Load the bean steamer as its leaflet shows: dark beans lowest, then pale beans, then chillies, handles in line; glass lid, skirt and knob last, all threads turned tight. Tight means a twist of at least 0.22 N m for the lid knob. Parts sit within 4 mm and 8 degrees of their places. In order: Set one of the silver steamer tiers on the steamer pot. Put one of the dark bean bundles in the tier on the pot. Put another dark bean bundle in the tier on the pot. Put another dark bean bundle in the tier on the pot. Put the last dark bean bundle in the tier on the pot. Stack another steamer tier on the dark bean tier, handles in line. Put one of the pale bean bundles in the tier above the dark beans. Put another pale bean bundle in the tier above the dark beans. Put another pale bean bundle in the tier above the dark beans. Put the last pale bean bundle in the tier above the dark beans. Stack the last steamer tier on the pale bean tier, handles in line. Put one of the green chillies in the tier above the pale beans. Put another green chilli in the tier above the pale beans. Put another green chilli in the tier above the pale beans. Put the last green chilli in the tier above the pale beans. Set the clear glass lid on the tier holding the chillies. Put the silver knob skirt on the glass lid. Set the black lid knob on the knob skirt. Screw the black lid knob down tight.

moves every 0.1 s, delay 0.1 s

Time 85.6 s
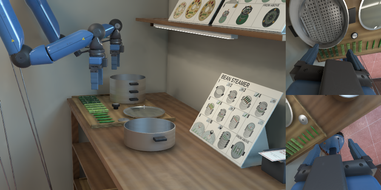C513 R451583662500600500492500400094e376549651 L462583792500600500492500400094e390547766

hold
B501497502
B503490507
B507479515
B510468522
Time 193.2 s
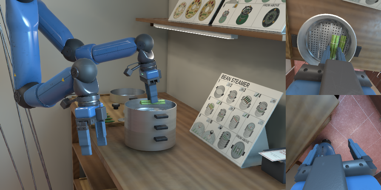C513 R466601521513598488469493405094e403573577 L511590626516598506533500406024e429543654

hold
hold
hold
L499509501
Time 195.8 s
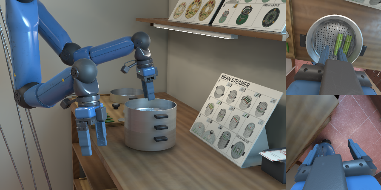C513 R466601521513598488469493405094e403573577 L505588636517598505533499405031e423550660

L473503549
L473506549501500500500
L474509549
L474510548
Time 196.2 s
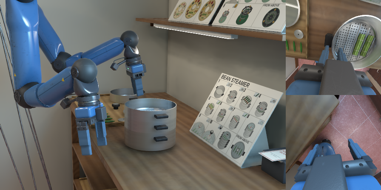C513 R466601521513598488469493405094e403573577 L495589654517598505532499405031e414558668

L473511548
L474512548
L474513548
L474513547
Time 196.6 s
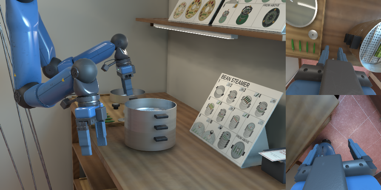C513 R466601521513598488469493405094e403573577 L483594676517598505532500405031e401566677

L475513546
L475513547
L475514547
L475514546
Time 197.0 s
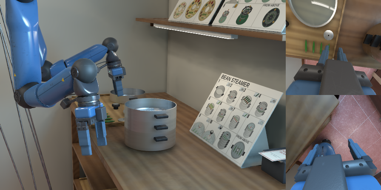C513 R466601521513598488469493405094e403573577 L472600696517598505532500405031e389570683

L474514546
L474513547
L475513547
L475514547
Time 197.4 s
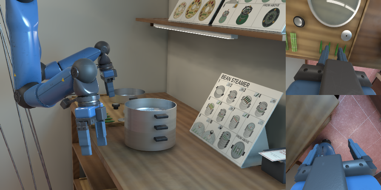C513 R466601521513598488469493405094e403573577 L460606717517598505532499405031e380572686

L475514547
L475514547
L475514546
L475514546
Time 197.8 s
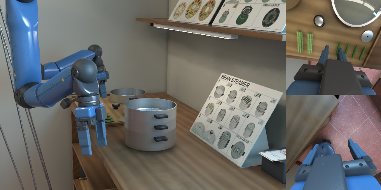C513 R466601521513598488469493405094e403573577 L447613740517598505532499405031e376572688

L477515544
L479517539
L484517531
L490516520
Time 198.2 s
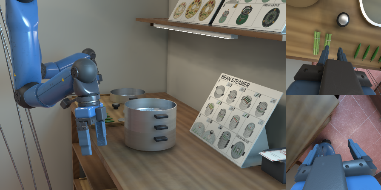C513 R466601521513598488469493405094e403573577 L439619755517598505532499405031e377571692

L495512511
L498505504
hold
hold
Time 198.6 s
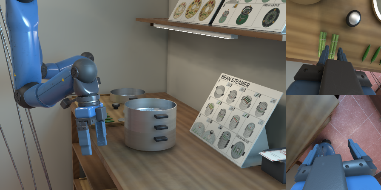C513 R466601521513598488469493405094e403573577 L437624760517598506533500405031e377571694

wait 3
L500500500
hold
L500500500
hold
L500504500
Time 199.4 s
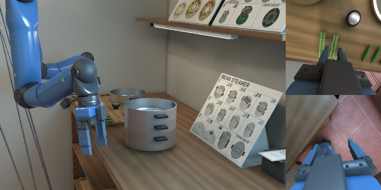C513 R466601521513598488469493405094e403573577 L437624760517598506533500405031e377571694

L500512500500501500500
L500517499
L500517500
L500513500
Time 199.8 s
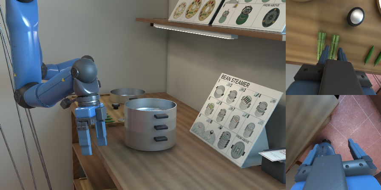C513 R466601521513598488469493405094e403573577 L437629759517598506532500405031e377571694

L500506500
L500501500500500500500
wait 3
L500499500500500500491
hold
hold
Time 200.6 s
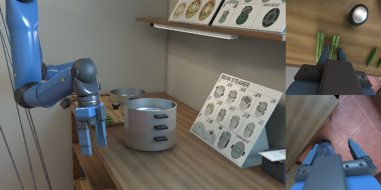C513 R466601521513598488469493405094e403573577 L437632760517598506532500405031e377571694

hold
hold
hold
L500494500
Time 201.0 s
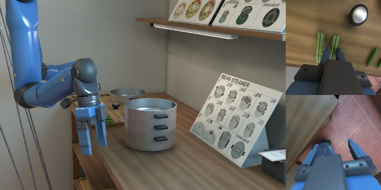C513 R466601521513598488469493405094e403573577 L437632760517598506532500405024e377571694

L500484499500500500497
L503478493
L509478483
L514480475
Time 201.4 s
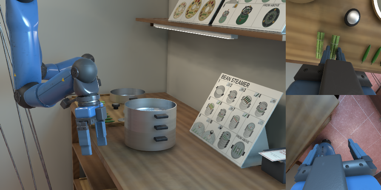C513 R466601521513598488468493405094e403573577 L439623756517598506532500405024e377571692

L517483469
L520484464
L523484459
L525485456
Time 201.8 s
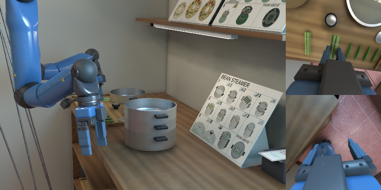C513 R466601521513598488468493405094e403573577 L446617743516598506532501405024e376572689

L525485455
L525484455
L525484456
L525485456
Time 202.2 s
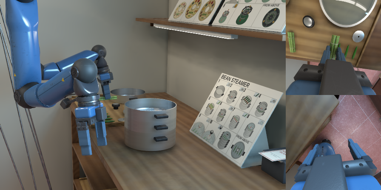C513 R466601521513598488468493405094e403573577 L459609721516598506532501405024e378572686

L526485455
L526484455
L525484455
L525485456
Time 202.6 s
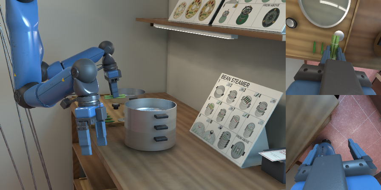C513 R466601521513598488468493405094e403573577 L469603703516598506532501405024e384571685

L525485455
L525484455
L525484455
L525485456
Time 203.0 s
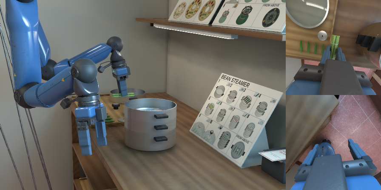C513 R466601521513598488468493405094e403573577 L481596681516598506532500405024e397567680

L525486455
L526486455
L526486455
L525487455
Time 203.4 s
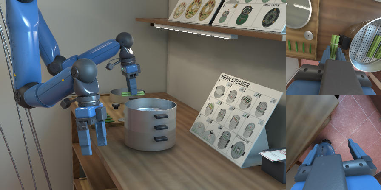C513 R466601521513598488468493405094e403573577 L492590664516598506532500405024e407563674

L525489455
L525492456
L524496457
L519502465
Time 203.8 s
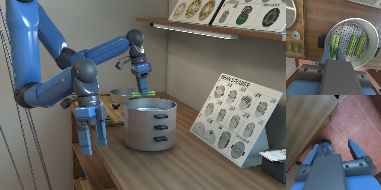C513 R466601521513598488468493405094e403573577 L503586644516599506532500405024e419554665

L512508478
L506509490
L502505497
hold
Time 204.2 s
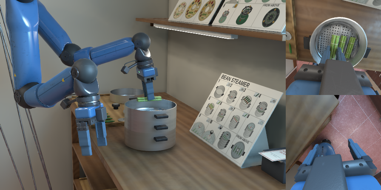C513 R466601521513598488469493405094e403573577 L508589635516599506532500405024e425548659

hold
hold
L500500500500499500500
hold
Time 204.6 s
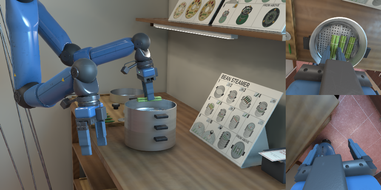C513 R466601521513598488469493405094e403573577 L508590635516598506532500405024e425548659

hold
L499508501
L499517501500499500500
L499522501
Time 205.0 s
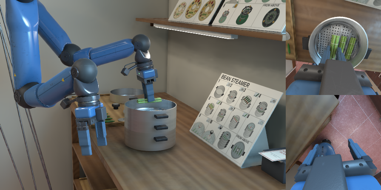C513 R466601521513598488468493405094e403573577 L508592635516598506533500405024e424549659

L500522500
L500521500
L499517500
L499509500
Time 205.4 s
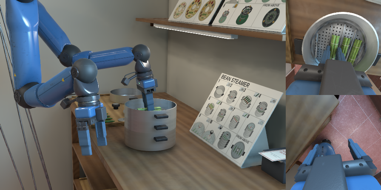C513 R466601521513598488469493405094e403573577 L508602636516599506533500406024e423550660

hold
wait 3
L500500500500500500507
hold
hold
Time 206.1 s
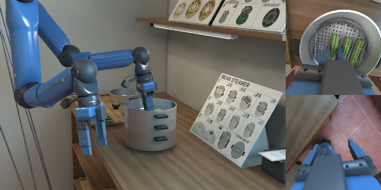C513 R466601521513598488469493405094e403573577 L507603635516598506533500406024e423550660

hold
L500494500
L500483500
L499473501
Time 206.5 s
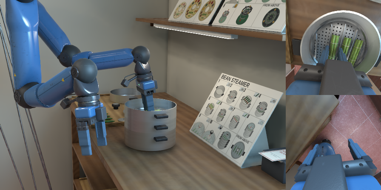C513 R466601521513598488469493405094e403573577 L507601635516599506533500406031e423550660

L498468503
L493472512
L486483526
L479495539
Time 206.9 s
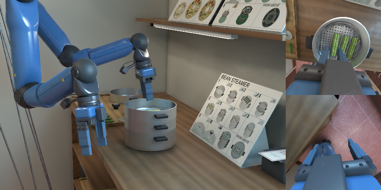C513 R466601521513598488469493405094e403573577 L505589639517598506533500406031e423550661

L475502546
L474506549
L474509549
L474510548
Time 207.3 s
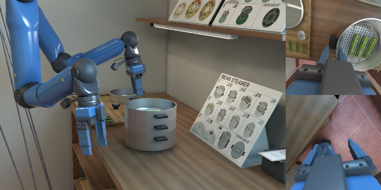C513 R466601521513598488469493405094e403573577 L495590659517598505533500406031e413559670

L474511547
L474512547
L474512547
L474512547
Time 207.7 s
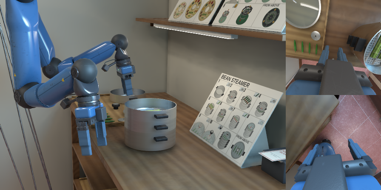C513 R466601521513598488469493405094e403573577 L483595680517598505533500406031e400566679

L474512547
L474512547
L475512547
L475513547
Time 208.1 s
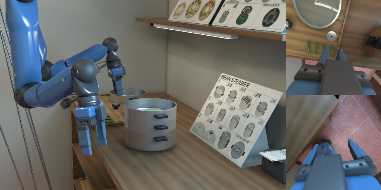C513 R466601521513598488469493405094e403573577 L471600701517598505533500406031e389570684

L474513547500501500500
L474512547
L475512547
L475512548
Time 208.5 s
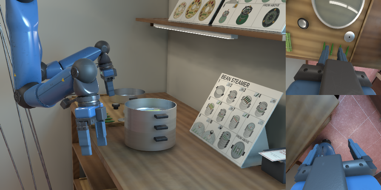C513 R466601521513598488469493405094e403573577 L458607724517598505532499405031e380571687

L474512547
L474512547
L475512547
L475513548
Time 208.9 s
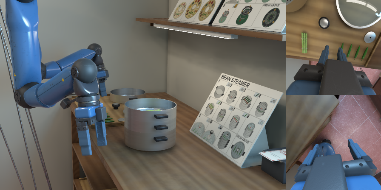C513 R466601521513598488469493405094e403573577 L448611742517598505532499405031e378571690

L475513547
L477514544
L479515540
L484516532
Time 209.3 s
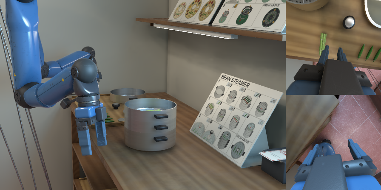C513 R466601521513598488469493405094e403573577 L436619764517598505532499405031e379570698

L490516520
L495512510
L498505504
hold
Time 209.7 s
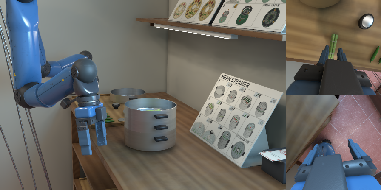C513 R466601521513598488469493405094e403573577 L433624770517598505532499405031e379570700

hold
L500500500
hold
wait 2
L500508500
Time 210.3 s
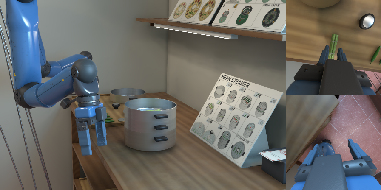C513 R466601521513598488469493405094e403573577 L433624770517598505532500405031e379570700

L500516500500501500500
L500518500
L500515500
L500509500
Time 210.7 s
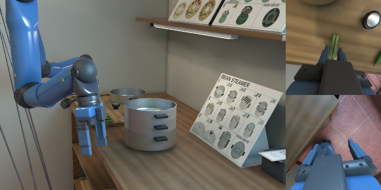C513 R466601521513598488469493405094e403573577 L433629770517598505531499405031e379570700

hold
hold
hold
hold
L499500500500500500491
